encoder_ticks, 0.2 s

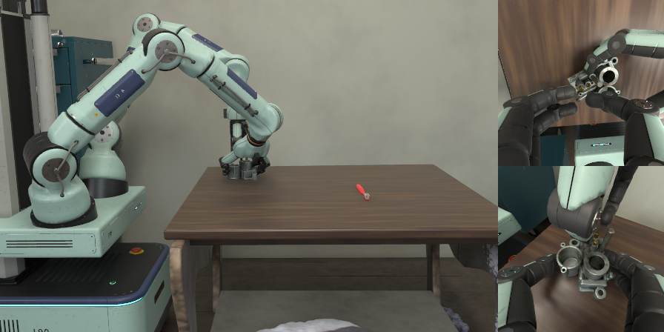R joints -31 50 -14 89 27 75 -53, 517 177 526, -33 69 -64, 90 44 1, 74, tips 0 -48 176, 15 45 178, -15 53 178. L joints 12 15 21 110 -44 70 95, 508 232 566, 0 -8 -100, 4 -100 8, 13, tips 0 18 158, 15 -17 160, -15 -17 161. Torso joints 26. Camera 648 -1617 863, -6 98 -18, 100 5 -2
1696,2616,1893,3062,2355,2898,1446,74,0,-48,176,15,45,178,-15,53,178,2185,2224,2288,3305,1550,2848,3127,13,0,18,158,15,-17,160,-15,-17,161,26

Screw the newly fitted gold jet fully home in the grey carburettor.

1696,2617,1893,3061,2354,2900,1447,60,0,-23,170,15,27,175,-15,30,176,2152,2242,2282,3310,1488,2856,3261,13,0,19,159,15,-16,160,-15,-17,160,26
